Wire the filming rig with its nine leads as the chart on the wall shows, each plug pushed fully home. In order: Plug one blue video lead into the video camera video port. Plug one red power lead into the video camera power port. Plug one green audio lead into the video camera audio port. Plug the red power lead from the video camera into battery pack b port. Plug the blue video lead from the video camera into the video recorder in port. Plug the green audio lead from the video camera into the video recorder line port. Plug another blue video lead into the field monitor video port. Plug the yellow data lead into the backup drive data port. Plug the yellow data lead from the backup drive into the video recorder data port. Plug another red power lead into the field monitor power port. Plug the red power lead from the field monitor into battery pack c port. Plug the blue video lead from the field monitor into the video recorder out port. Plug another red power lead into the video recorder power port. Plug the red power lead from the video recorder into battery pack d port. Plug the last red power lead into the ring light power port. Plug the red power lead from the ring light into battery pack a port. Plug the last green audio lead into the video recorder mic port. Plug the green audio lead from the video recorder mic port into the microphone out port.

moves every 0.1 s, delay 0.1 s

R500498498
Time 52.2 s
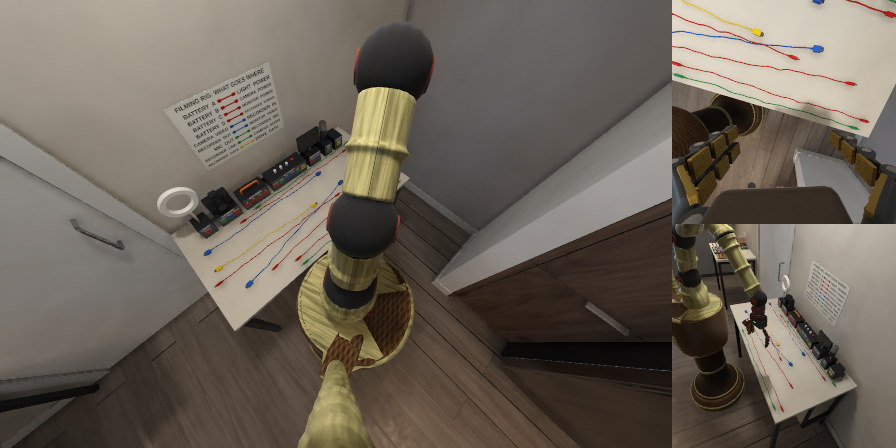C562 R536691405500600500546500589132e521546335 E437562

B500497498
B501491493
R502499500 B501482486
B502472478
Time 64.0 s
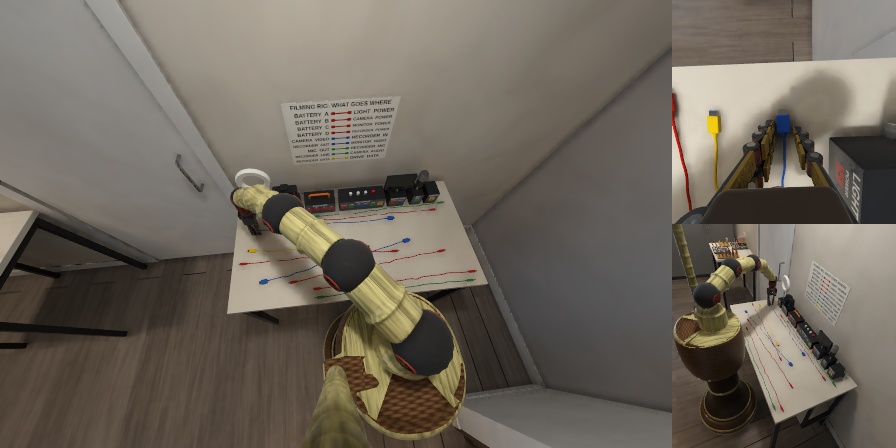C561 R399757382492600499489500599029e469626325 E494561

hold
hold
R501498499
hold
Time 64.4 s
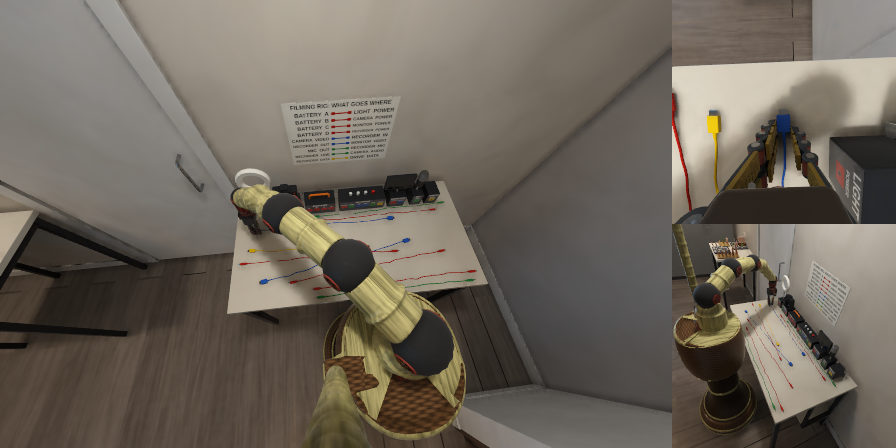C561 R399757382492600499489500599020e469626325 E494561

hold
hold
R501491499
R502483499
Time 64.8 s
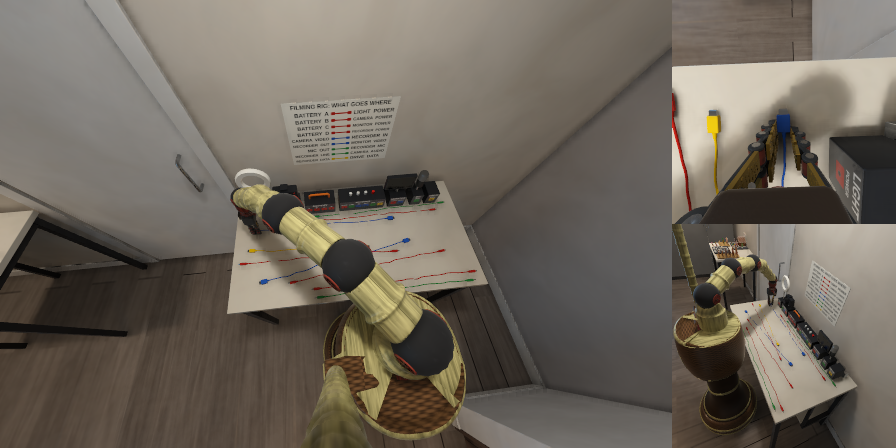C561 R399757382492600499489500599020e469626325 E494561

R504470499500504501500
R509464499500509500500
R516467499500516500500
R521477500500521500500
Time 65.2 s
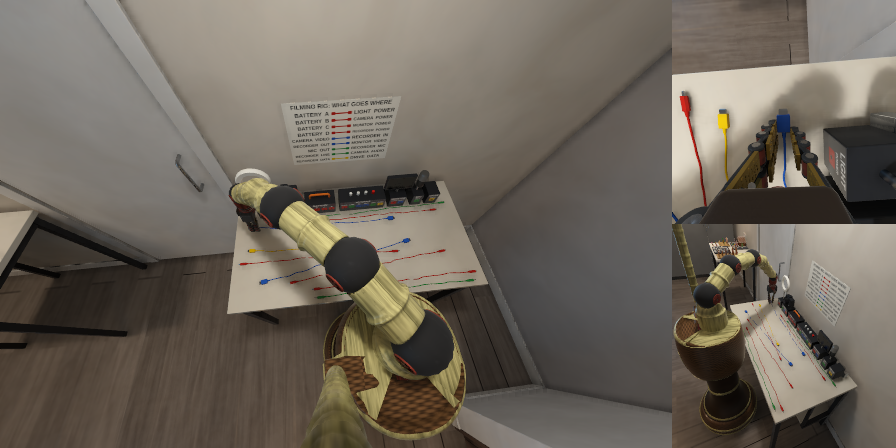C561 R401747382491600500495500600020e471615324 E494561

R524487500500524500500
R524492501500525500500
R524495500500526500500
R523496500500525500500
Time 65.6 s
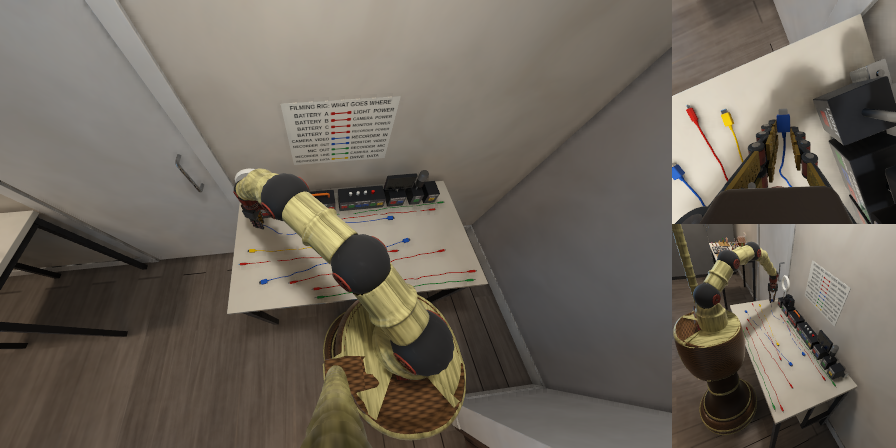C561 R410741382491600503528500596020e475605324 E494561

R523497500500525500500
R524498500500525500500
R524497500500525500500
R524497500500525500500
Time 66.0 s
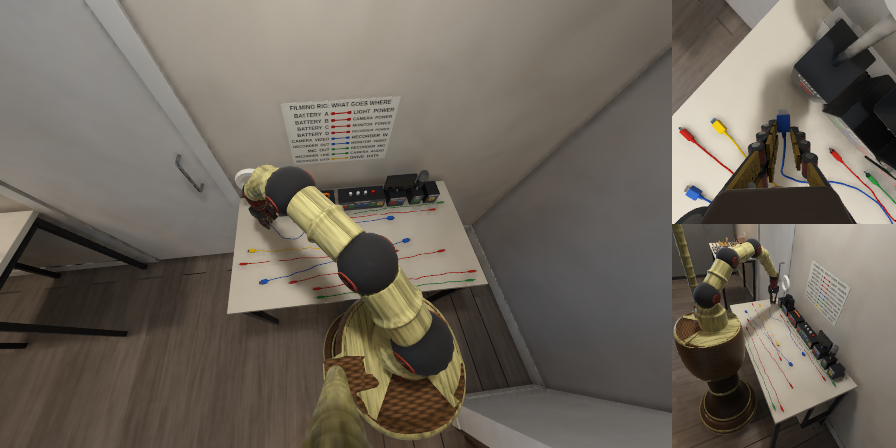C561 R419741383492600506561500579020e479599323 E494561

R524498500500525500500
R524498500500525500500
R524499500500525499500
R524498501500525500500
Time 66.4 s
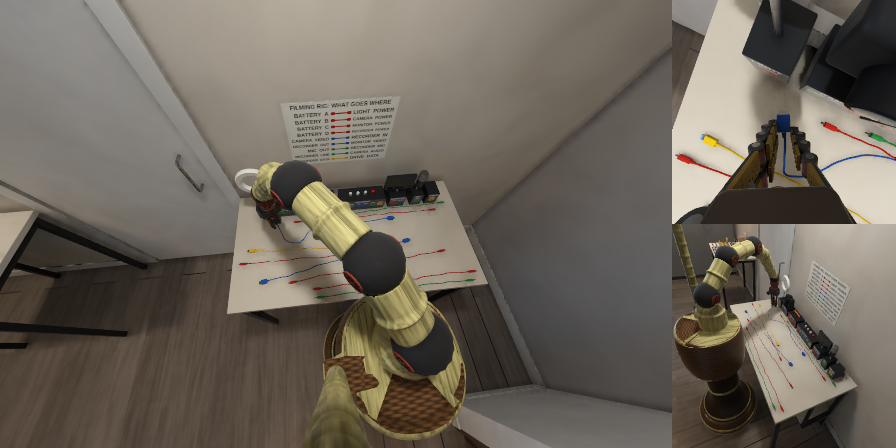C561 R429741383495600508586500551020e482595324 E494561

R524501502500525500500
R523505505501523500500
R518513512501515499500
R512518517500507500500
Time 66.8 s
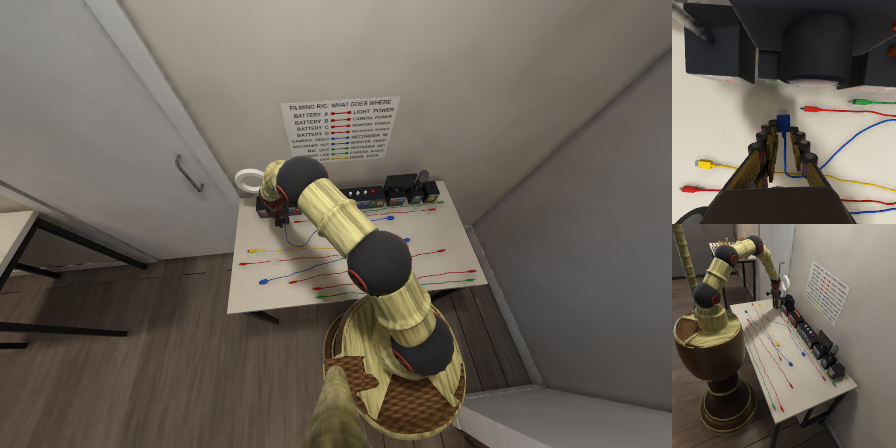C561 R438742385498599510598500518020e485594325 E494561

R506515517500502500500
R503506513
R501500507
R500497503
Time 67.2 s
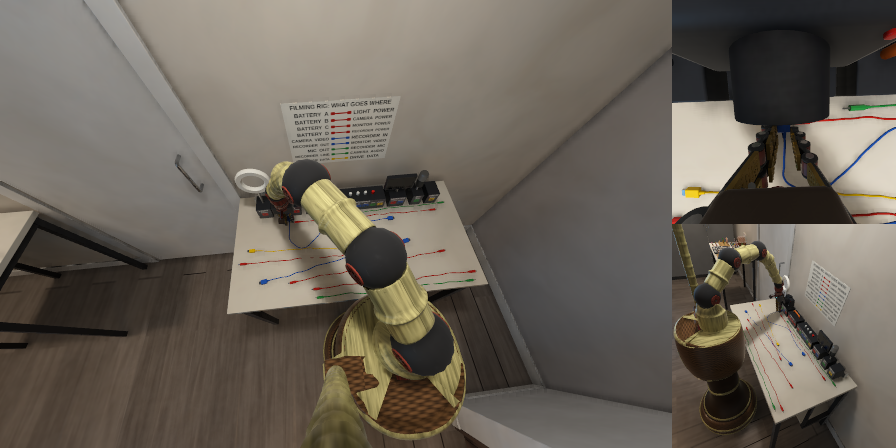C561 R442749391500600509599499511020e486601329 E494561

hold
hold
hold
hold
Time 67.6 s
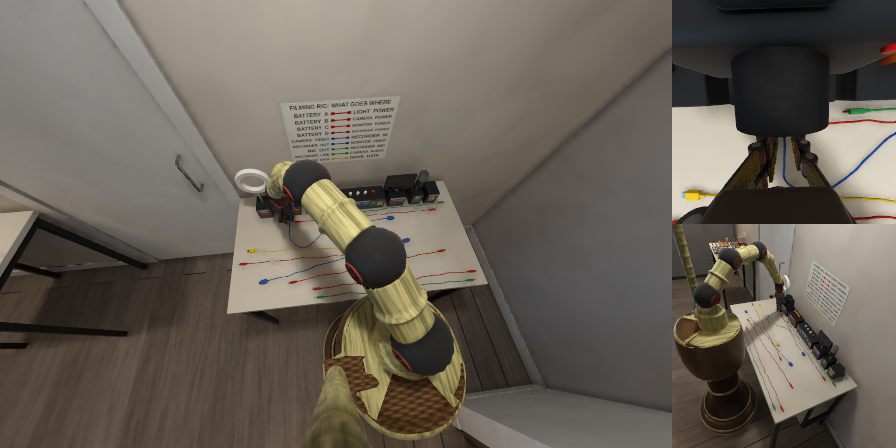C561 R441749393499599510599499512020e486601330 E494561

hold
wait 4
R501498500
R502498502500501500500
R502498504
